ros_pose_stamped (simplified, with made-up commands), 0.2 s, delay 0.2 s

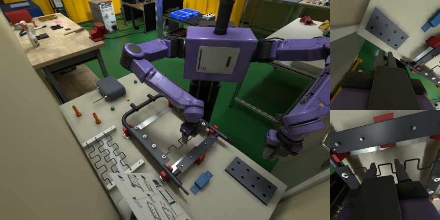R 458 -106 90, 0 0 -100, 76 -64 0, 53. L 560 201 181, 0 0 -100, -26 -97 0, 15. Base. Camera 901 -149 750, -68 -12 -73, -15 99 -2
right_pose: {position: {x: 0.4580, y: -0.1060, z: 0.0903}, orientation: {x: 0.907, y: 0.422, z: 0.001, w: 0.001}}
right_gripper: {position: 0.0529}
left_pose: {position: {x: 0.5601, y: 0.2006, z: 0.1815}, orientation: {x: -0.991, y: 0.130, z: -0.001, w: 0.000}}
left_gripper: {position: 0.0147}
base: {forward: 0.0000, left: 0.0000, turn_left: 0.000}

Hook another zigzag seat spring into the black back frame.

right_pose: {position: {x: 0.4648, y: -0.1422, z: 0.1393}, orientation: {x: 0.934, y: 0.356, z: 0.002, w: 0.002}}
left_pose: {position: {x: 0.5602, y: 0.2006, z: 0.1813}, orientation: {x: -0.991, y: 0.130, z: 0.000, w: 0.000}}
left_gripper: {position: 0.0000}
